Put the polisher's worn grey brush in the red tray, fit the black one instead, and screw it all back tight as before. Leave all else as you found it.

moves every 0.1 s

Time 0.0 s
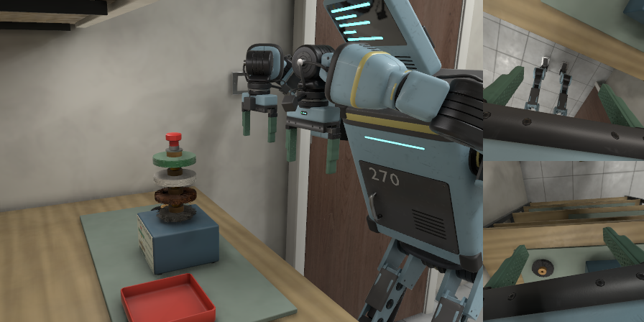C515 R514566564500600501557501418110e536518637 L538564473501600500443501582110e591527422

hold
B502502497
B508509491
B517517482
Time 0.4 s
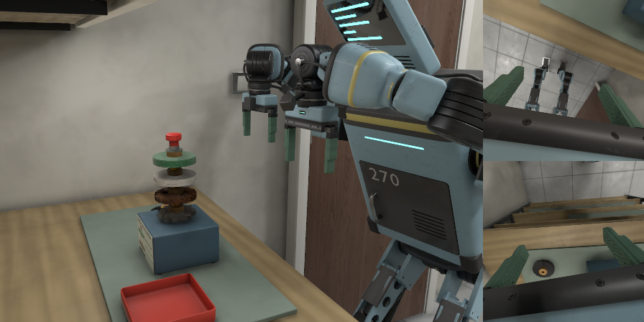C515 R515566564500600501556500417110e537518636 L537564473501600500444501583110e590527421

B524524474
B529528470
B530529468
B529528469
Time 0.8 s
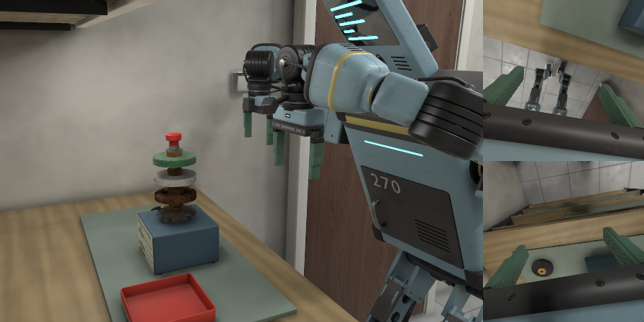C515 R514566556500600501548501412110e543518628 L527564463501600500452501588110e577527408

B525525472
B519519479
B511511487
hold
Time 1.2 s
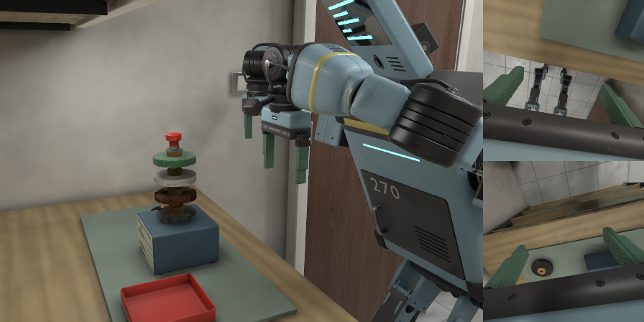C515 R513566551500600501543501410110e547518621 L522564458501600500457500590110e567527400

hold
hold
hold
hold
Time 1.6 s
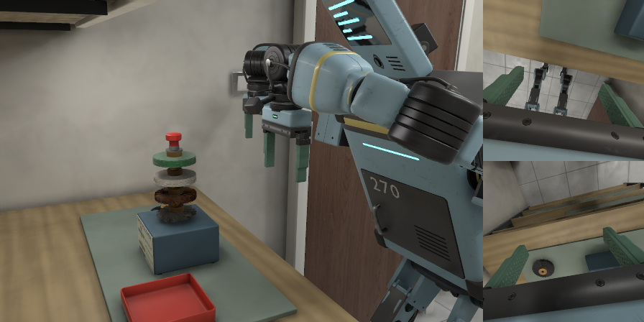C515 R514566553500600501543501410110e547518621 L522564460501600500457501590110e567527400

hold
hold
hold
hold
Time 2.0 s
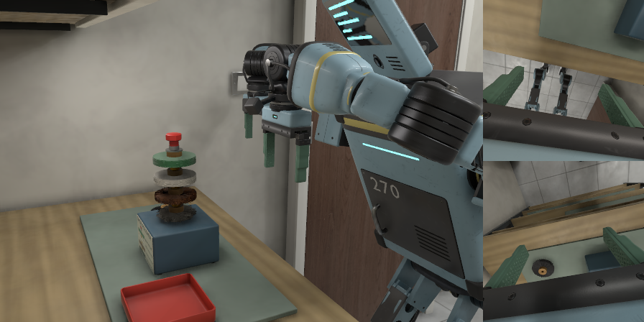C515 R514566552500600501543501410110e547518621 L522564460501600500457501590110e567527400

R499500499499500500500
R498501497497501500500
R497501496496501501500e501503502
R496501495494502501500e503503503
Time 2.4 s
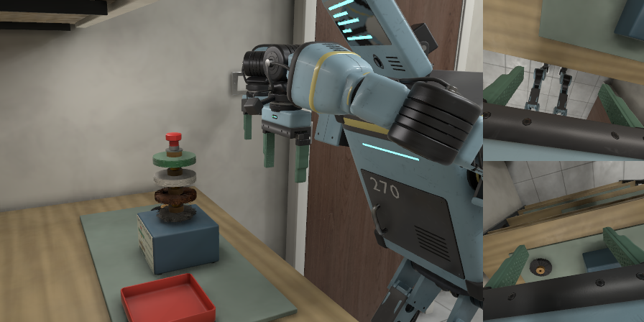C515 R513567551500600496542497409110e547520622 L522564459501600500457501590110e567527400

R495501493493502502500e503505504
R493501491491503502500e502507505
R491500490489503502500e503508505
R490499488488503502500e503510506
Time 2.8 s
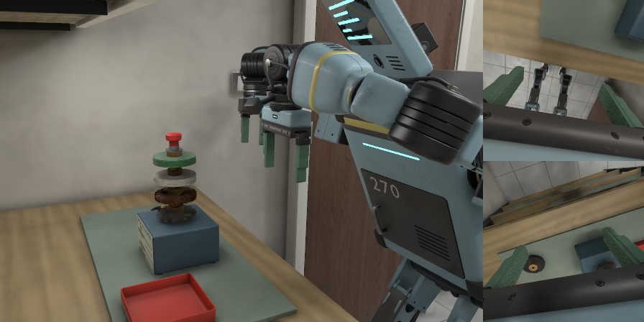C515 R510567548497599484539487409110e548522624 L522564459501600500457501590110e567527400

R489499487487503502500e502512506
R487497485485504503500e502513507
R486496484484504503500e501514507
R485495483483505504500e501516507
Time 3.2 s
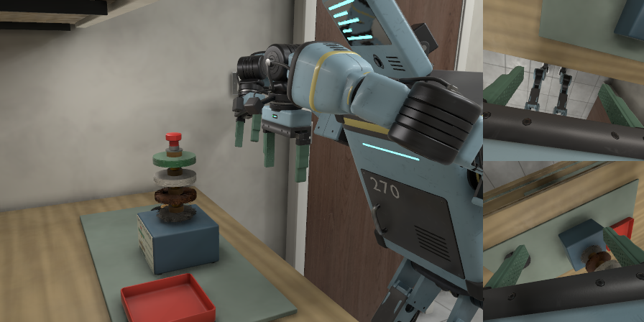C515 R504566540491592461534466412110e549527626 L522564459501600500457501590110e567527400

R482493482481505504500e500517506
R481489481480505504500e500517506
R480487480479505504500e498519505
R479485480479505505500
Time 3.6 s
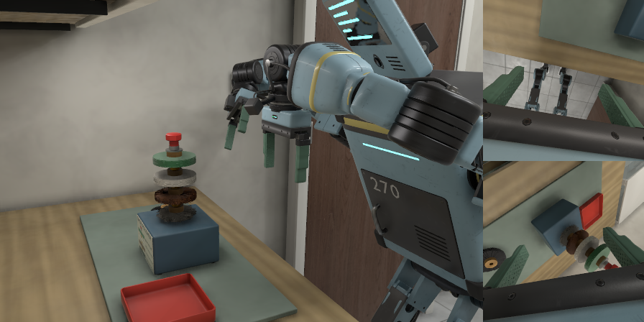C515 R496561532482575436531443424110e549535629 L522564459501600500457501590110e567527400

R478482480478505505500
R478479480477505505500e494520502
R477477481476505505500e493521501
R476475482476505505500e492519500
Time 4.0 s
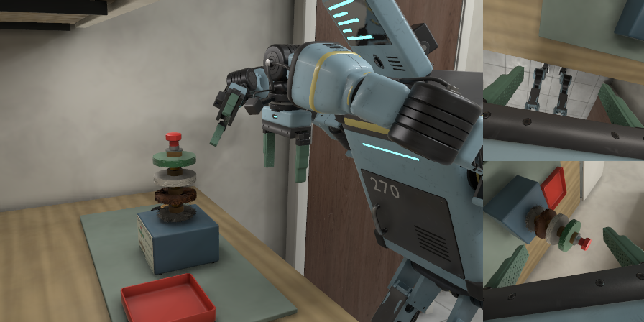C515 R487553524473551418531424442110e546544630 L522564459501600500457501590110e567527400

R477473483476505504500e490517498
R477470483475506505500e488517497
R477469485475506506500e485516494
R477464488478505511500e485514493
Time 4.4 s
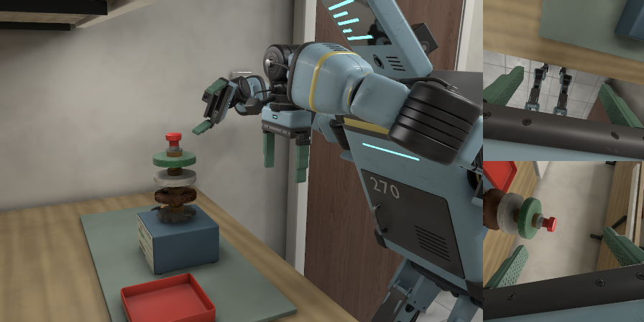C515 R476538517463512408535410474110e541551628 L522564459501600500457501590110e567527400

R477457494485506522500
R481451500493508533500
R487448504498509538500e488504493
R492447505500510539500e489500493 Le501498500
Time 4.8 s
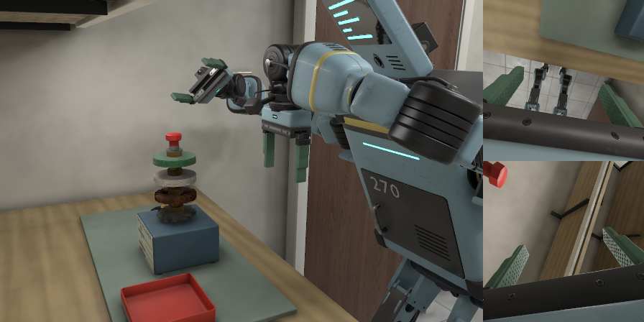C515 R469517517455483413571434476110e534555624 L522564459501600500457501590110e567527400

R497446505500511540500
R503447504500510540500
R507448503499510541500
R511452500499510543500
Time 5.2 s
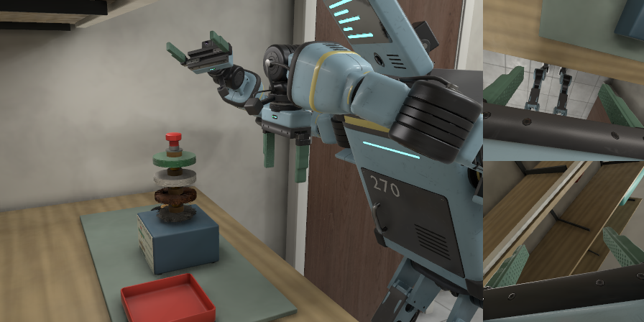C515 R470497517459459419591478465110e528557620 L522564459501600500457501590110e567526400

R516459497499510545500e487491490
R523466494499509546500e488487490
R530473490500508547500e486491487
R534480486500507547500e485493486
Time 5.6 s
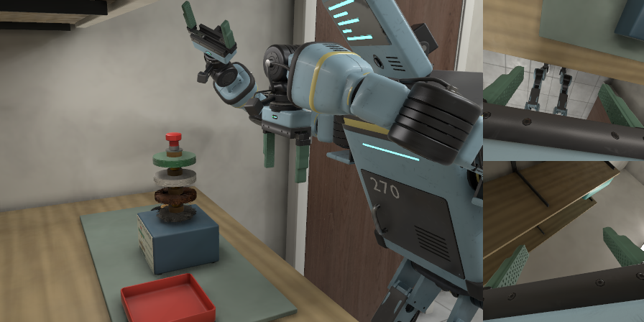C515 R481481514490436423575546452110e522553615 L522564459501600500457501590110e567527400

R538488483500506546500e486491486
R540497481501505546500e488490487
R540506480502504546500e487488485
R539514479503502545500e489489485
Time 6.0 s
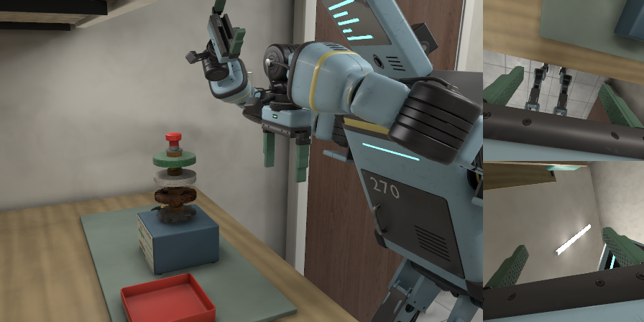C515 R498481506528444422525583450110e517549609 L522564459501600500457501590110e567527400

R536523479504500544500e490487484
R532530479505499544500e491485485
R527535481505498543500e492484485
R522540483507497542500e493485486
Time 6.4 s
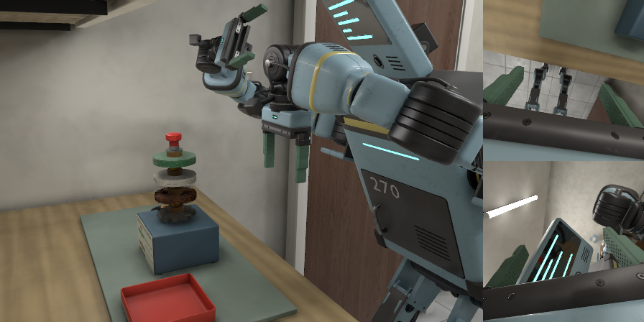C515 R511494498556478420469584455110e513543602 L522564459501600500457501590110e567527400

R516543487508496540500e495483487
R509544491509494538500e496482487
R502545494511493536500e496483486
R496543498512494535500e497483487
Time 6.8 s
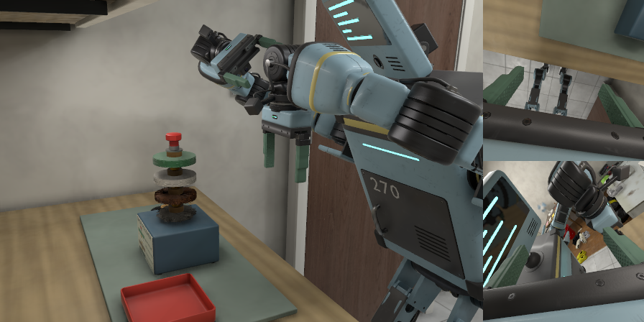C515 R515511494564518425435564460110e511536597 L522564459501600500457501590110e567527400

R491541502513494533500e499483489
R486537506514493531500e500482489
R482534509515493528500e500484489
R480529512515493526500e501484490
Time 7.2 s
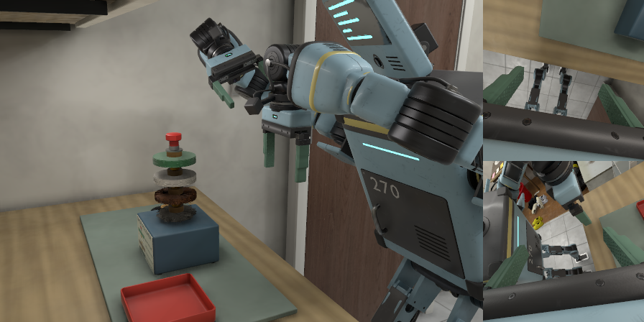C515 R509527496552559439415536462110e510529592 L522564459501600500457501590110e567527400

R478525515515494523500e502484491
R477519518515494521500e503484492
R478514519516495520500
R478511519516496518500
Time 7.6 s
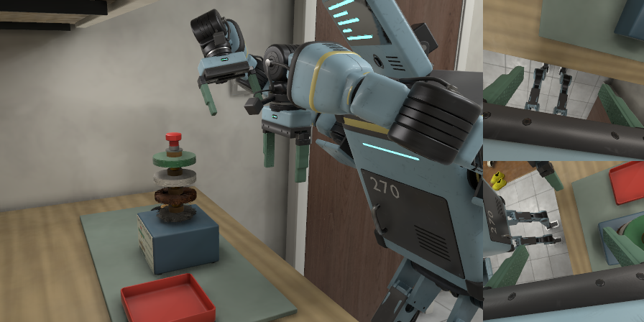C515 R498537505531587462409514460110e511522589 L522564459501600500457501590110e567527400

R479507519515497516500
R481504519514497514500e504488494
R483501519513497512500e505487495
R484499518512498510500e504489495
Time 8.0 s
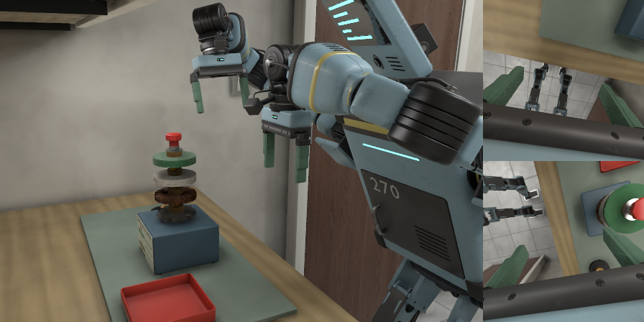C515 R491538512515597480409506458110e513518586 L522564459501600500457501590110e567527400

R486497516511499509500
R488497514509500507500
R491496512508500506500
R493497510507499505500
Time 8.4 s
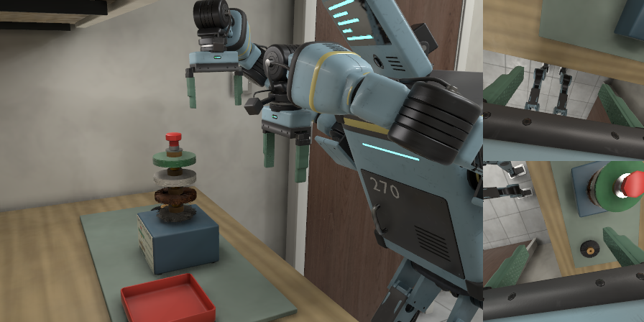C515 R485537518505600494409501458110e514515584 L522564459501600500457501590110e567527400

R495497508505499504500
R496498506504500503500
R497499504
hold
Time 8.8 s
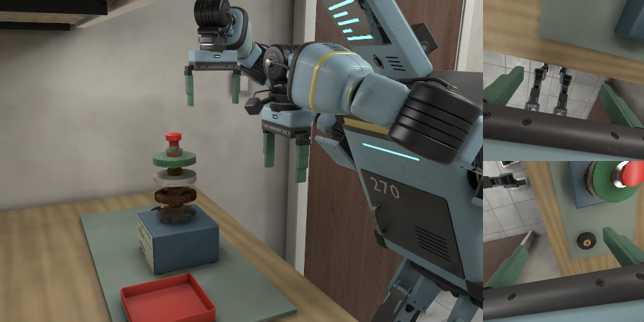C515 R483536521500600500410500457110e514513584 L522564459501600500457501590110e567527400

hold
R493500493500500500482
R486501484500500500460
R477502473500500500460
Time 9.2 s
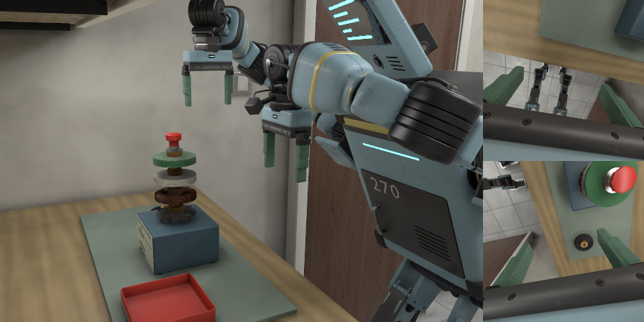C515 R479536517500600500410500457087e513513580 L522564460501600500457501590110e567527400

R470504466500500500462e491495460
R468508464e491497455
R469511466e492502456
R476513475
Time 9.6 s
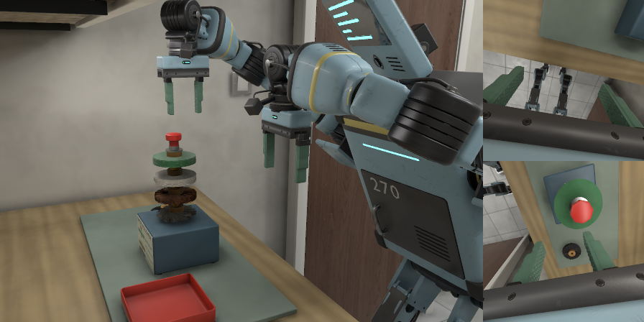C515 R467539504501600500410501457056e509512561 L522564459501600500457501590110e567527400

R485512484500500501500
R493507492
hold
R500500500
hold
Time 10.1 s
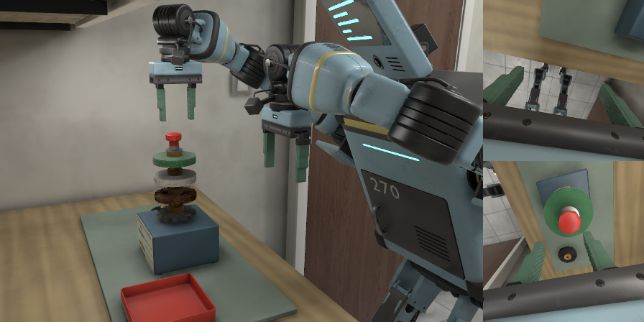C515 R463542499500600500410500457056e508514556 L522564459501600500457501590110e567527400

R500500500500504500496
R500502499500521500500 L500500499
R500504499500539500500 L501499498e504492499
R499507498500549500500 L502497497e506489498
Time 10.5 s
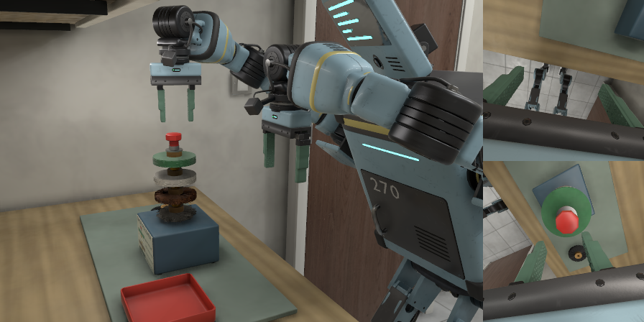C515 R463543499500600500401500486052e508514556 L522564459501600500457501590110e567526400

R498509496500551500500 L502495496e506490498
R498511495500551500500 L502496495e505494497
R498509494500551500500 L503495493
R499505494500550500500 L504492492
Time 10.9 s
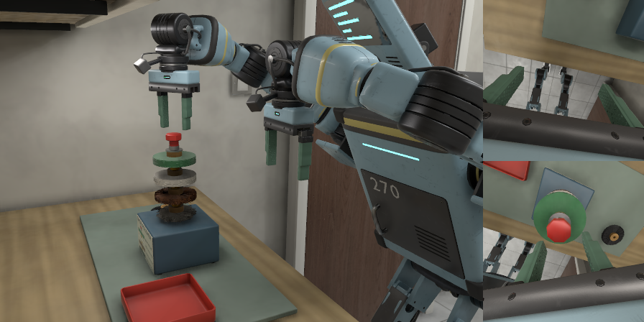C515 R462547497500600500418500558052e508513555 L523562457501600500457501590110e570523398

R499503494500550500500 L505492492
R498501495500551500500e505494494 L505492491
R499500496500551500500e505493494 L504491490
R499501497500550501500e505493496 L504491490
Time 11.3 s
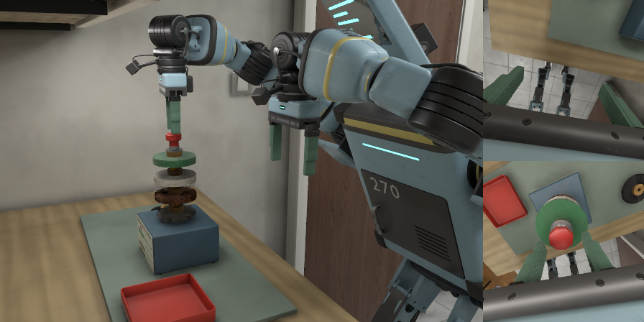C515 R462548495501600500471500596052e510511552 L525559453501600500457500590110e572522396

R499504498500550501500 L505491491e509491495
R500506499499551500500 L505491491e511487496
R501507500499551500500e498502503 L504491492e510489496
R500509500500550500500 L504493492e507494496
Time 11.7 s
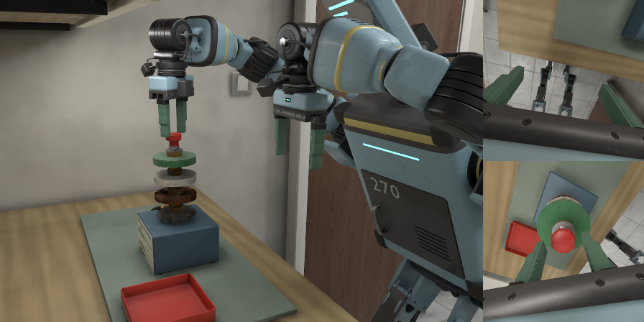C515 R462550494500600500553500585052e510510552 L527554449501600500457500590110e576518394

R499510500500550500500e496505503 L503494493
R500509500500551500500e497504503 L502495494
R500509501500551499500e497505503 L502496495
R500505500499551500500e499501502 L502496497
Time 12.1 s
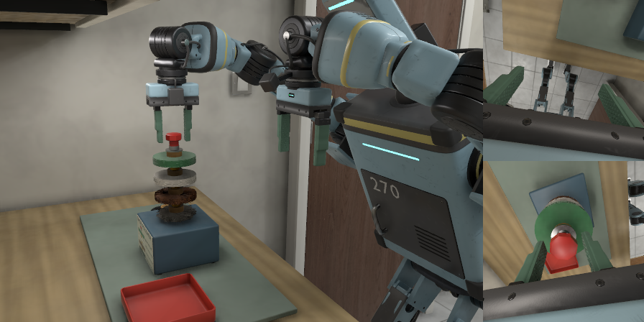C515 R462554494500600500594500535052e509511553 L528552447501600500457500590110e578517392

R500504500500547500500e500500500 L501498498
R500502500500529500500
R500500500500511500500
hold
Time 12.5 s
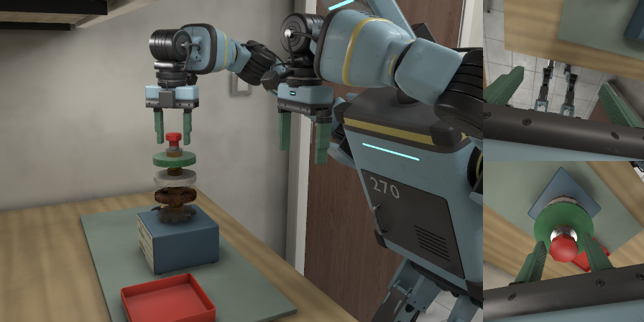C515 R462555494500600500598500481052e509511554 L528551446501600500457500590110e579517392

hold
R500499500500499500473
hold
R500500500500500500500
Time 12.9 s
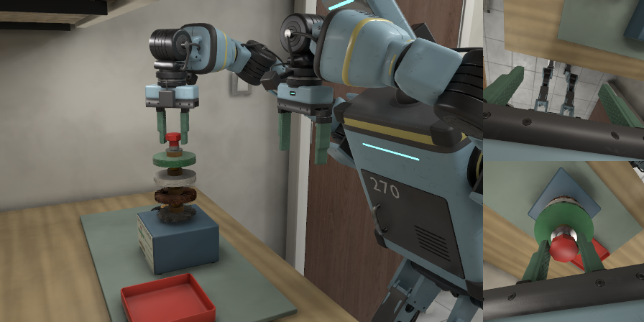C515 R462555494500600500598500481037e509511554 L528551446501600500457501590110e579517392

hold
R500500500500497500500
R500500500500477500500
R500500500500456500500
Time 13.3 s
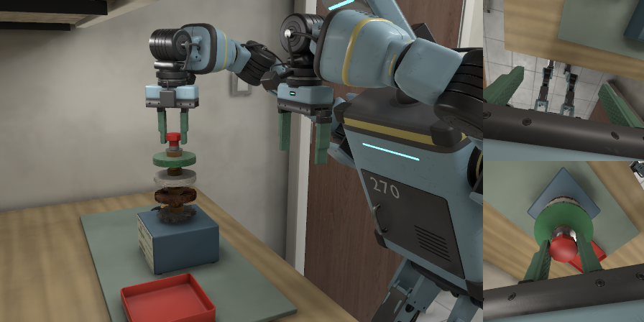C515 R462555494500600500599500487036e509512554 L528551446501600500457501590110e579517392

R500500500500446500500
R500500500500444500500
R500500500500443500500
R500500500500444500500
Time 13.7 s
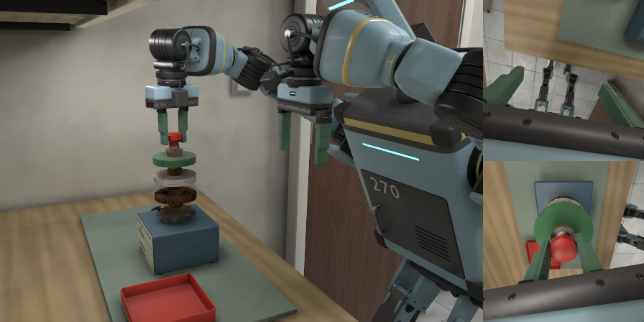C515 R462555494500600500572500569036e507515555 L528551446501600500457501590110e579517392

R500500500500444500500e498504501
R500500500500444500500
R500500500500444500500
R500500500500444500500
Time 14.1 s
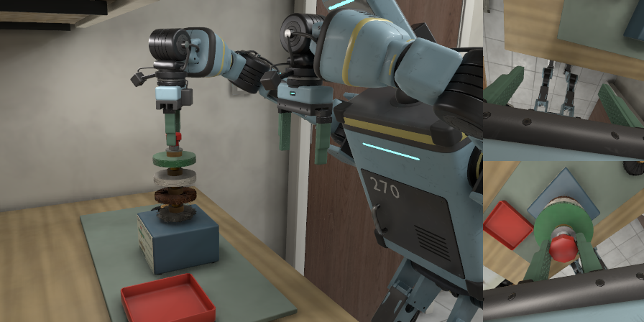C515 R462555494500600500497500600036e505518555 L528551446501600500457501590110e579516392

R500500501500444500500
R500500501500444500500
R500500501500444501500
R500500501500444501500e499502501
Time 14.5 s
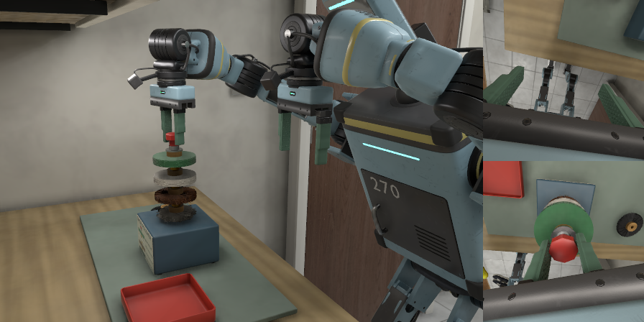C515 R462555494500600500424500565036e504521555 L528551446501600500457500590110e579517392

R500499501500444500500
R500499501500444500500
R500499501500443500500
R500499501500444501500
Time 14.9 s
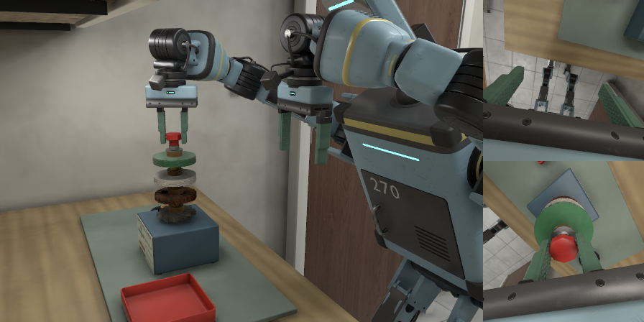C515 R462555494500600500401500487036e503522555 L528551446501600500457500590110e579517392

R500499501500444501500
R500499501500444500500e500502501
R500499501500444500500
R499499501500443501500
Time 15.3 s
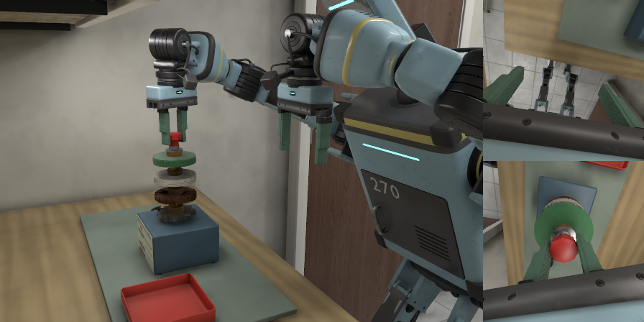C515 R462555494500600500443500418036e502524555 L528551446501600500457500590110e579517392

R499499501500443500500
R499499501500444500500
R499499501499445500500
R499499501499448500500
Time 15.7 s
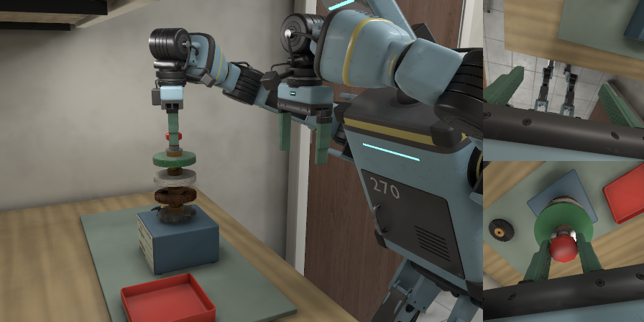C515 R462555494500600500512500401036e502526554 L529551446501600500457500590110e579517392

R499499500499467500500e501498501
R499499500499488500500
hold
hold
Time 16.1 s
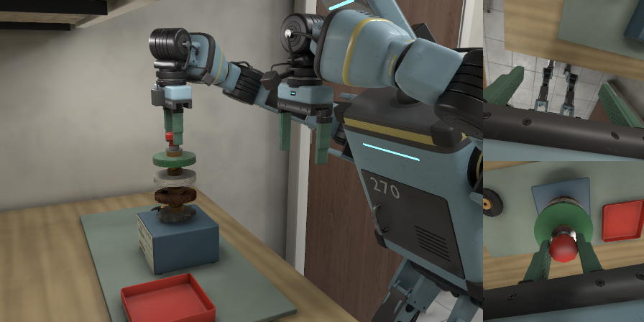C515 R462555494500600500550500414036e502526554 L529551446501600500457500590110e579517392

R500500500500500500500
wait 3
R500500500500503500511
R500499500499508500500e502493501
R500499500499526500500
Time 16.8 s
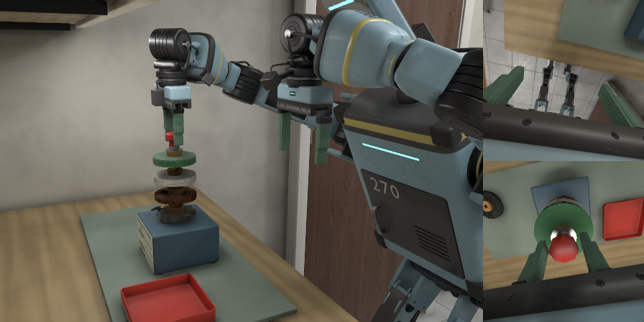C515 R462555494500600500548500412047e502525555 L528551446501600500457501590110e579517392

R500499501500545500500
R500501500500554500500e503493501
R499500499500555500500
R500499500500555500500
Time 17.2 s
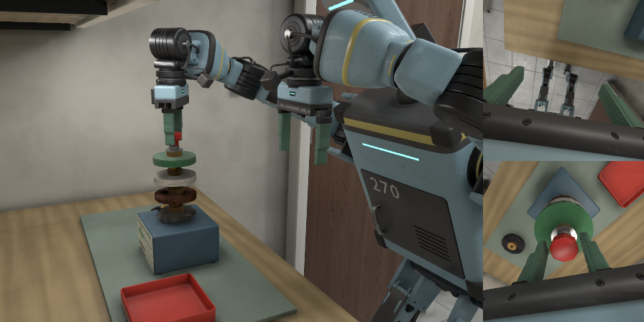C515 R462554494500600500485500401047e503522555 L528551446501600500457501590110e579517392

R500500500500555500500
R500500500500555500500
R500500500500555500500e503494500
R500500500500556500500
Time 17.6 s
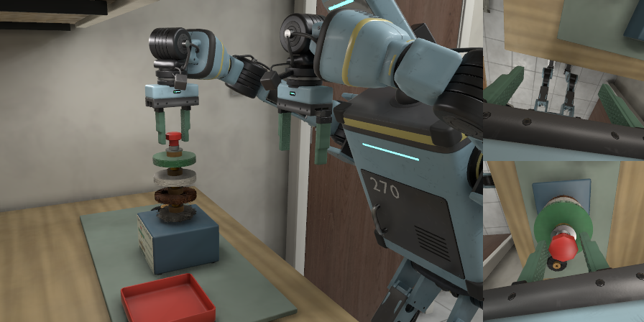C515 R462554494500600500417500444047e504520555 L528551446501600500457501590110e579517392

R500500500500556500500
R500500500499555500500
R500500500499555500500e504492501
R500501501500556500500
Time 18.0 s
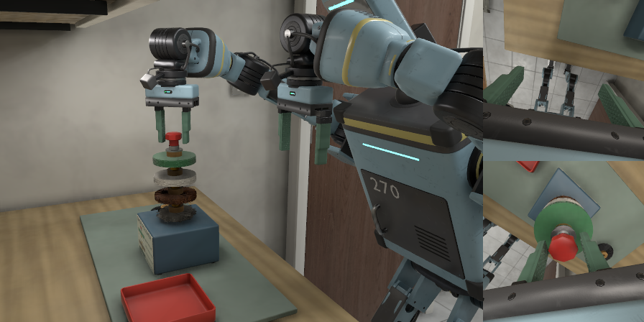C515 R462555494500600500405500532047e505518555 L528551446501600500457501590110e579517392

R500500500500555500500
R500500500500554500500
R500499500500553500500
R500500500500554500500
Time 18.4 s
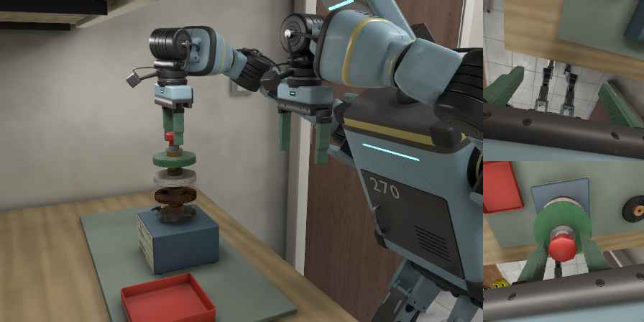C515 R462555494500600500458500591047e507515555 L528551446501600500457501590110e579517392

R500501500500555500500
R500500499500555500500
R500500499500555500500
R500500500499555500500
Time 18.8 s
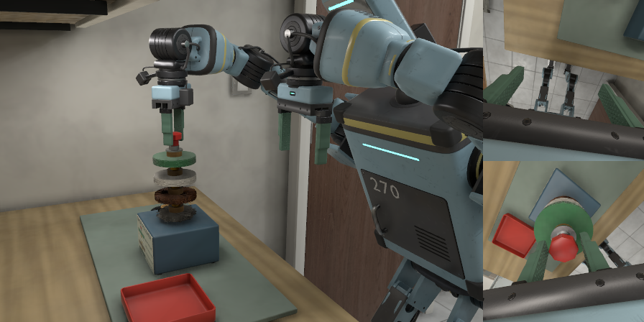C515 R462555494500600500538500592047e508513554 L528551446501600500457501590110e579517392

R500500501499555500500e505491499
R500500501500555500500
R500500499500555500500
R500500499500555500500
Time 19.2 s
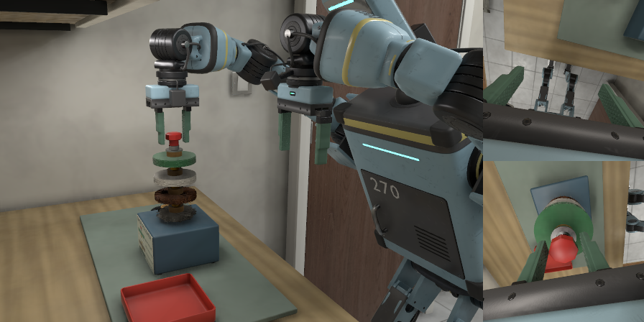C515 R462555494500600500594500535047e510510553 L528551446501600500457501590110e579517392

R500500500500553500478
R500500501500537500500
hold
R500500500500484500500e495507503
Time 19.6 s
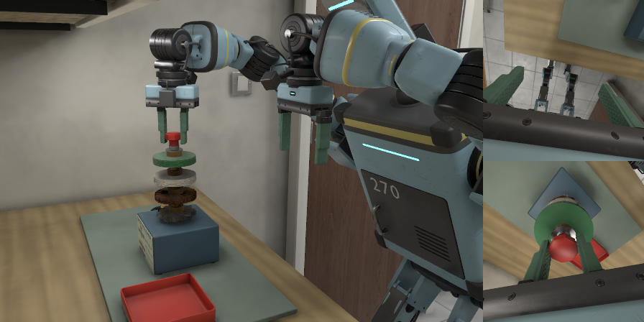C515 R462555494500600500599500483036e511508552 L528551446501600500457500590110e579517392

R500500500500458500500
R500499500500446500500
R500499500500444500500
R500499500500444500500
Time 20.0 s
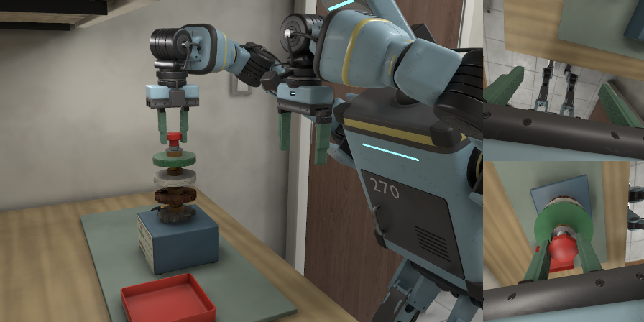C515 R462555494500600500591500542036e508513554 L528551446501600500457501590110e579517392

R500499500500444500500
R500499501500444500500
R500499501500444500500e498502500
R500499501501445500500
